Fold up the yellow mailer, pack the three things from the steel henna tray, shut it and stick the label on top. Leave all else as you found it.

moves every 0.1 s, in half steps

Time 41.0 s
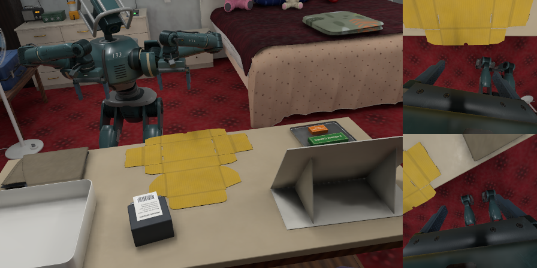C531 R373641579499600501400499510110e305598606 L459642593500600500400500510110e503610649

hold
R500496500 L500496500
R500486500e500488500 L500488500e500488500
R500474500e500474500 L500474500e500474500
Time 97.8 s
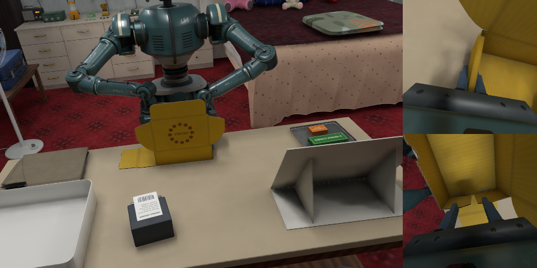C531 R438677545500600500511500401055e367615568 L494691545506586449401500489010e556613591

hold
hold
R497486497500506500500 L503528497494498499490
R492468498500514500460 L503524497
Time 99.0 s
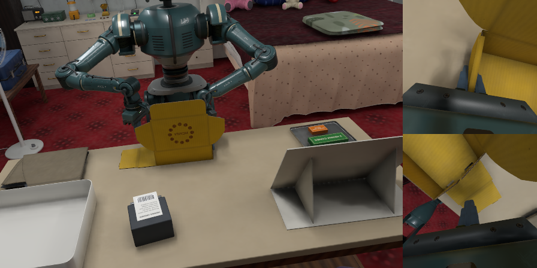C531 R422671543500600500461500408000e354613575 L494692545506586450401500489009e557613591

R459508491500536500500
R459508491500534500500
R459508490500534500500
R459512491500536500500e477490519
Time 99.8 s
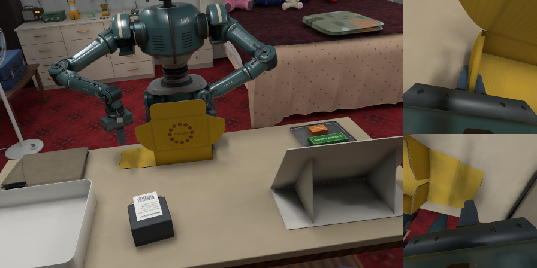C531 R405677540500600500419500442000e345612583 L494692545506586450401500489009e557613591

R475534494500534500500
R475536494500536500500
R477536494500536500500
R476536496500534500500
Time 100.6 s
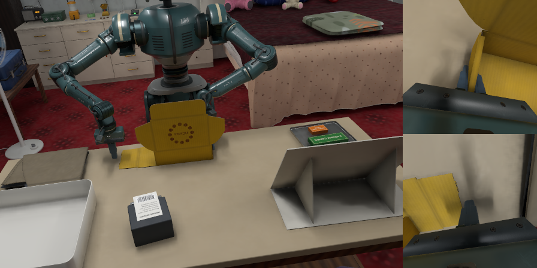C531 R395691539500600500401500487000e342616588 L494692545506586450401500489009e557613591

R500522498
R502518499500500500500
R500510498
hold
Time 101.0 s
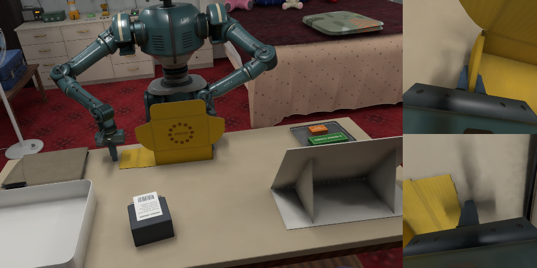C531 R394694539500600499401500488000e343617588 L494692545506586450401500489009e556613591

hold
R507504496502502500500
R514498493
R520502493
R516506496500502500500
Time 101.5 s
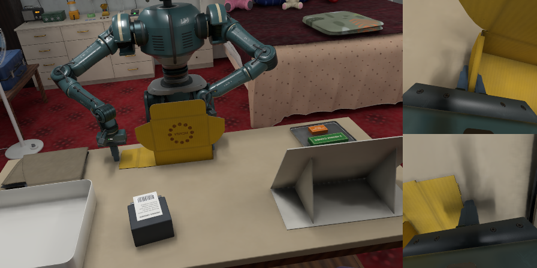C531 R397694538500600500401500489000e344618587 L494692545506586450401500489009e557613591

R513506499
R515504500
R513496499
R510486501
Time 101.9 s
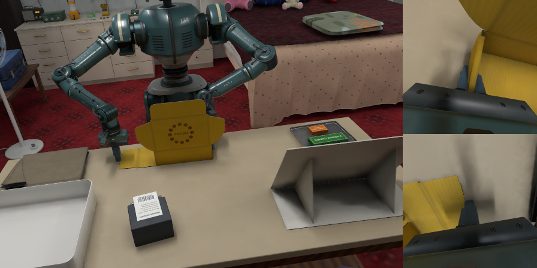C531 R398694538499600500400499490000e345618586 L494692545506586450401500489009e557613591

R512474501
R516470500
R520468501
R524466502e501482490
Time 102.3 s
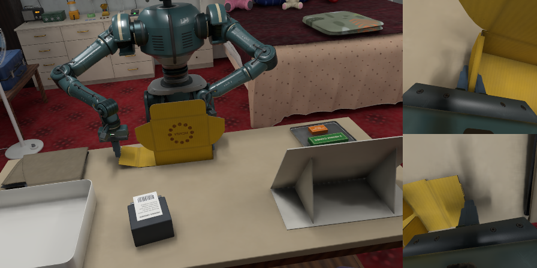C531 R399687538499600500400499490000e345617586 L494692545506586450401500489009e557613591

R529468501e503486488
R526476503501498496500
R508502500501498488500
R486532498504498478500
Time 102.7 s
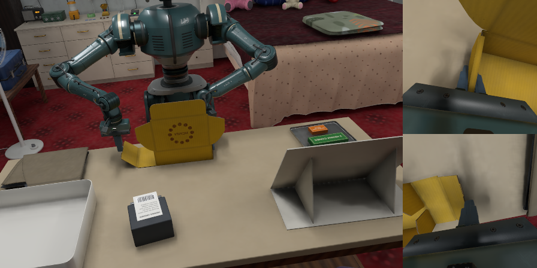C531 R402683538502600500401502490000e344614585 L494692545506586450401500489009e557613591

R472556497505500474500
R472562497505500474500
R492540498502500478500
R515510500499500481500
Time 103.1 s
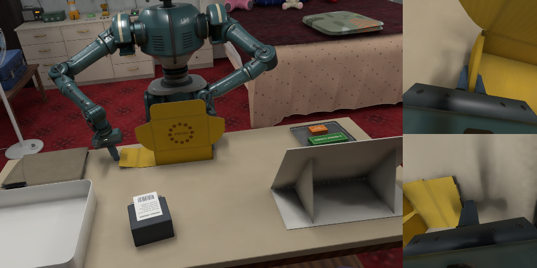C531 R397693538520598502403520490000e340616591 L494692545506586450401500489009e557613591

R521480499488500489500
R518460501476500496500
R524444502469500500500
R531438502467500506500
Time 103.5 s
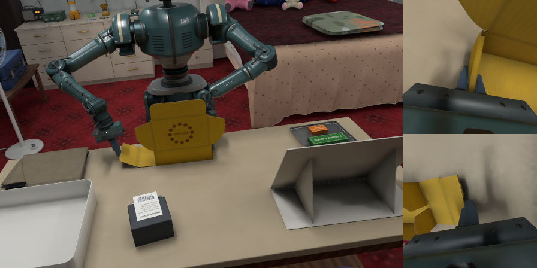C531 R401685538524596486403522487000e336613595 L494692545506586450401500489009e557613591

R532446502473502510500
R532460502477504509500
R531468502482504508500
R532466502483502510515
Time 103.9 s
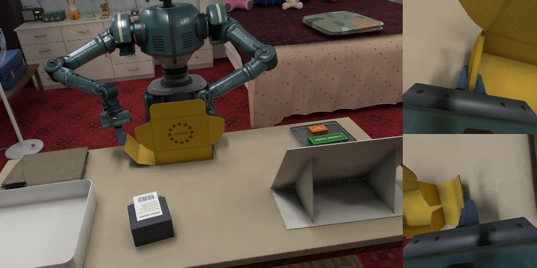C531 R408675539517593468402513486000e336612595 L494692545506586450401500489009e557613591

R540458504488504515500
R550454505495508519530
R561462505500502506500e544510449
R567472505501494488529
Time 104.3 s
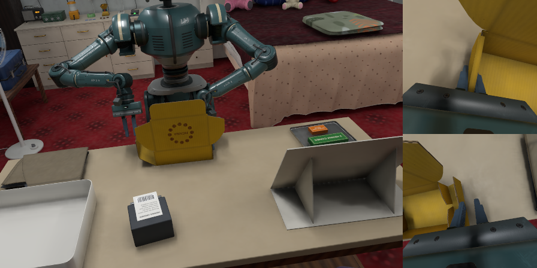C531 R418666540508593463401503488025e344615586 L494692545506586450401500489009e556613591

R567492503502490476500
R570508501505488472526
R565526502506488470500
R556538500504488470518
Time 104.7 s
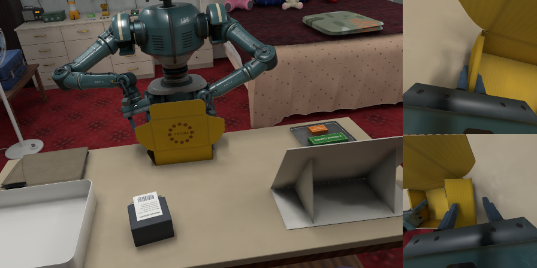C531 R433666541529590467405523481060e347618585 L494692545506586450401500489009e556613591

R533544498503490474500
R513542499503492480500
R506532500503492486497
R510522501502494490489
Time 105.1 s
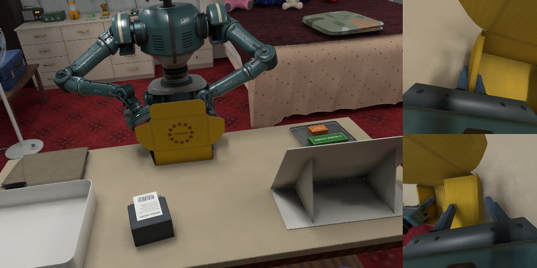C531 R438674541545584470411539475071e345622588 L494692545506586450401500489009e556613591

R516514500499498496500
R518508501496500499485
R515504500496500501500
R509508498495502505488
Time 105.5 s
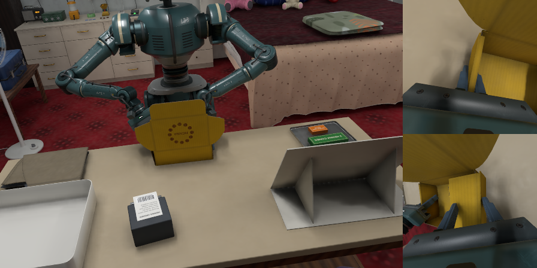C531 R441675541548582469413541473056e347624588 L494692545506586450401500489009e556613591

R502518492492506515500
R498526485490510524500
R497524481490512524500
R500518484491512518500
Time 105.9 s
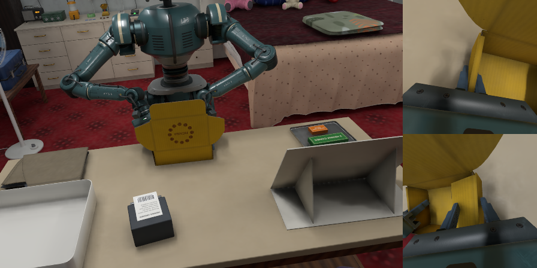C531 R442679540534586461406526477049e352628586 L494692545506586450401500489009e556613591

R500516485490510516500
R499518487492510516496
R500526484489512520500e536516482
R499530479485514525494
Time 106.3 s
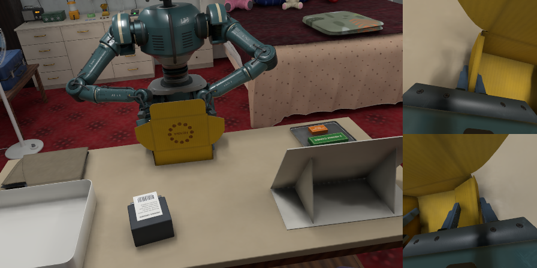C531 R442683537519586452402512483045e359632583 L494692545506586450401500489009e556613591

R496522484490512522500
R492512492497510514485
R487506495498506508500
R486502497500500502490
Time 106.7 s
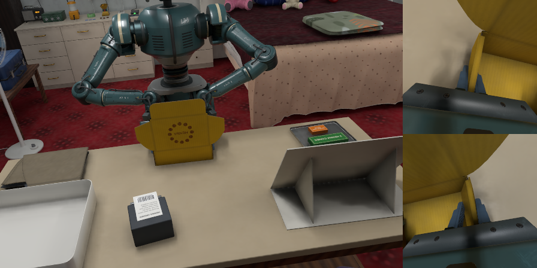C531 R440686535506585447401501490025e364634581 L494692545506586450401500489009e556613591

R487502495502500500490
R483502494501500502490
R483502494501500504490
R487502495500502506491
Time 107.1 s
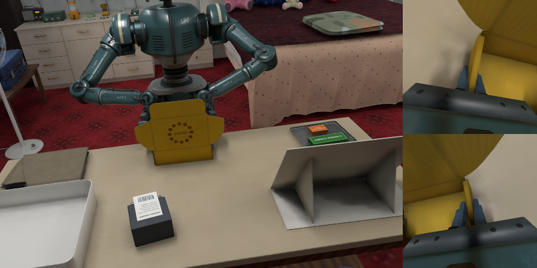C531 R439685535508585448401503489015e362633582 L494692544505586450401500489009e556613591

R491502496499502506492
R493504494499500506494
R497504495499500504495
hold
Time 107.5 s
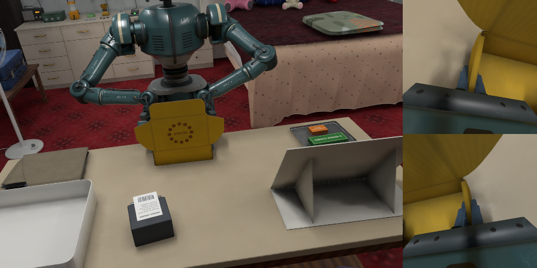C531 R438685535506585447401501489008e362633581 L494692544505586450401500489009e556613591

R497508495500500500497
R497526495
R497546495
R497556495502500500508
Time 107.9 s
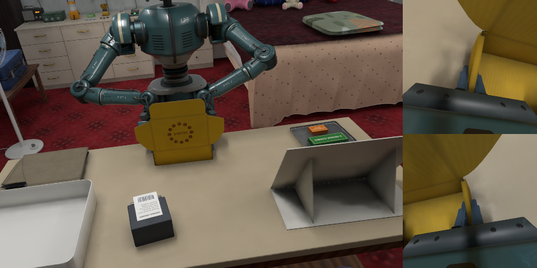C531 R438685535506584446401500490009e362633582 L494692544505586450401500489009e556613591

R497558497 L504522499494498499500
hold
R497530497502500500500
R497530497
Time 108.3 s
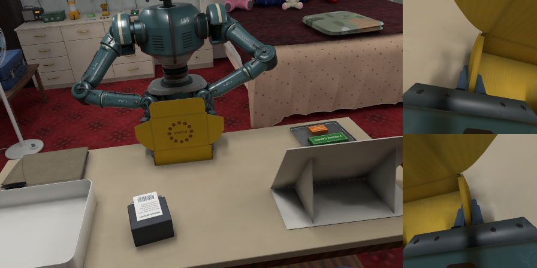C531 R438690535506584447401501489010e363635583 L494692544505586450401500489009e556613591

R497532497 L507522498
R497536497
R497538497
hold
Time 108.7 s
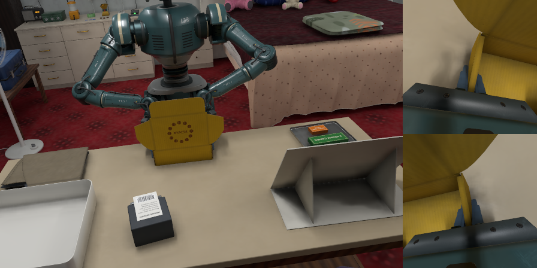C531 R438691535506585448401500490010e363635583 L494692544505586450401500489009e556613591

R497536497
hold
hold
hold
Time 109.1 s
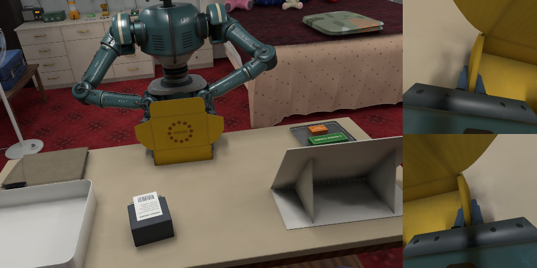C531 R438691535506585448401500490009e363635583 L494692544505586450401500489009e556613591

R493516496498500500515 L508508492494498499515
R490498498 L511488488494500499500
R490484498498500501500 L510450492e516472502
R496472501 L503414503e522452502
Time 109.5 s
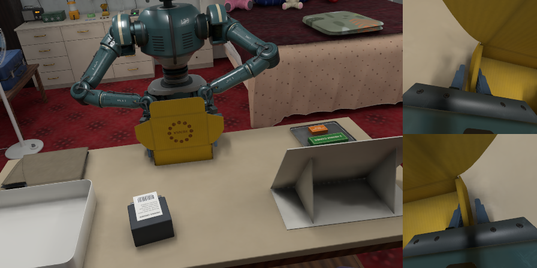C531 R437689535505585448401500490024e362635583 L495684544506585448401500489024e558610591

R499466504 L501398513e520444501
R501466504 L508404517
R501468504 L538432520500502500500
R500470506 L572460525502506499540
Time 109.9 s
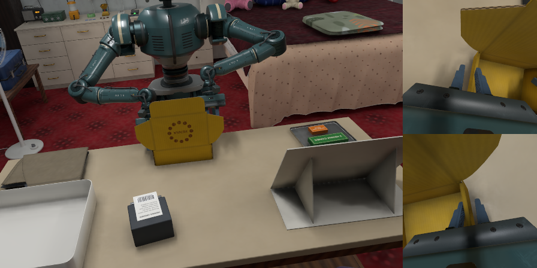C531 R436681536506585447401500489024e360632582 L501666548505585448400500491024e566599595

R500470506 L591482525507516496540e571464576
R501470504 L595494522512524495540e567462585
R499470504 L599496517512526493540
R499470504500498500500 L599496515512528493540
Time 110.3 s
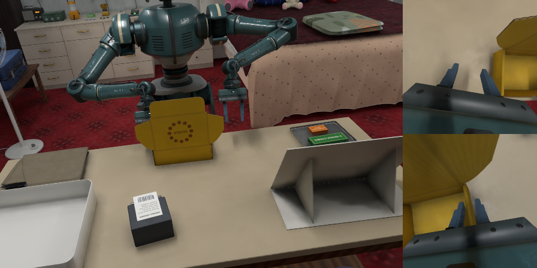C531 R437674537506585447401500489024e360630581 L522664552500589454400505509056e581592613

R501470504497488497500 L599496515512528493540
R503468503494476492500e465472508 L599496515512528493539
R498470501494468490500 L601496516512528493500
R492476500494466490500 L601494516512528493500
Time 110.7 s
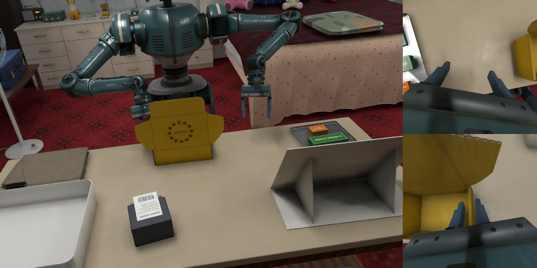C531 R436667537521582446405505471024e353625582 L545663556496593463405507530092e588589632

R484482498492466490500 L601496516512528493500
R480486497492466490526 L599496515513528491500
R479492495492466490500 L599494515513528491500
R477496494492466490500 L600494513512528493500
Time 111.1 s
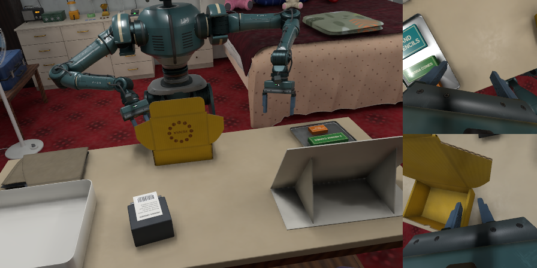C531 R432664536540576449416509446040e341617590 L567661559494596473414509550099e590589643

R474498495494466490500 L601496516512530493500
R476496496494466490500 L601494516512530493500
R476496496493466488500 L599494515512528493500
R476496496493466488500 L599494515513528491500
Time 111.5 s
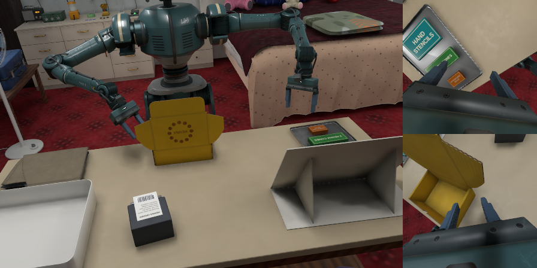C531 R426663535558570458433511426050e333609598 L589660562493598483427507568099e590589645

R476496498494468490500e491482512 L597494515513526491500e499490481
R478494498492468490500e489476512 L595496514510526492500e498488477
R476494498492468490500e490484514 L596492512510526492500
R476494496492468490500e495502513 L595496516512526493500
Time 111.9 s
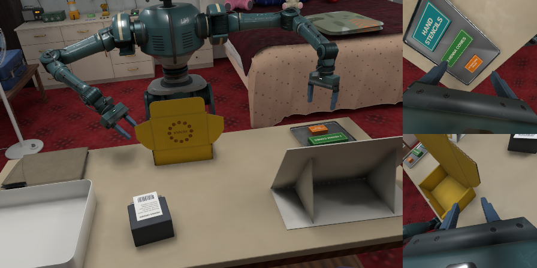C531 R420662534571563469452510413050e330604601 L611658565496600493443504582099e590587640

R477496500492466490500 L597496515512528493500
R475492500492464490500 L600494513511528490500
R475492500493464488500 L574496511508518494500
R476492498491466487500 L538498506503508497500
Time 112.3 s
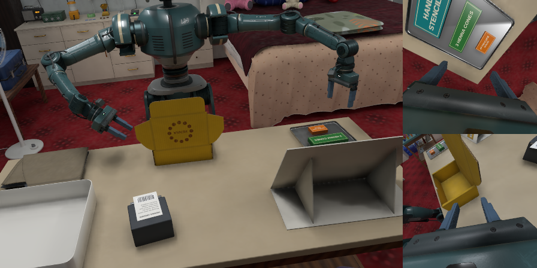C531 R414661534582556486478508403050e331607602 L629657568499600500457499590099e587588629

R474492497490466489500 L514500502
R471494499492466490500 L504500499500500498500
R471496499492468490500
R469494498492468490500
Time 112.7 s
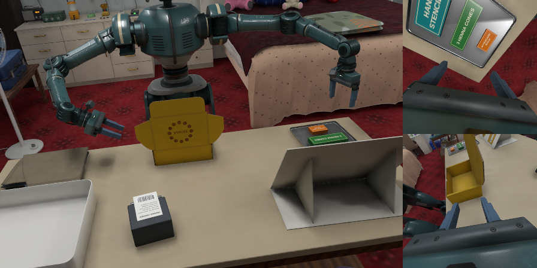C531 R408659534587549504503502400050e333611599 L630657568500600500457500591099e587588628

R478496498494476492500
R492498500
hold
hold
hold
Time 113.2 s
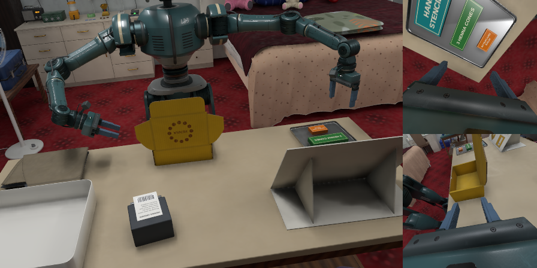C531 R406659534588547509511500401050e335612597 L630657568500600500457500590099e587588628

hold
L500500502
hold
L500500502
hold
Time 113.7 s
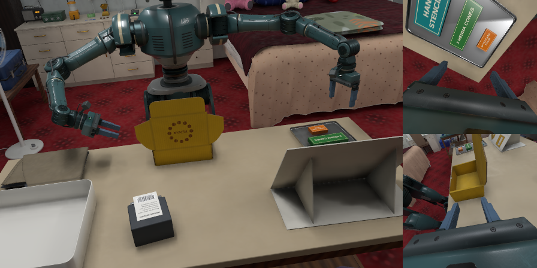C531 R406659534588547509510500401050e335612597 L629657568500600500457500590099e587588629

hold
hold
B500503494
B501510481
